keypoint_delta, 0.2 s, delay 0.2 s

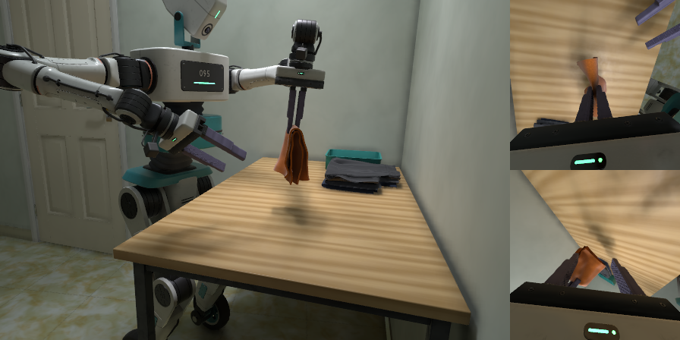R -59 165 834, 77 52 37, -61 47 64, 80. L 108 97 951, -9 100 -1, -100 -9 1, 9. Base. Camera 1120, 0 22 98, 100 -2 0

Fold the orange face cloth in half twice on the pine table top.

R501509511506486499508481517 L501489506506500504496499496 B500500500
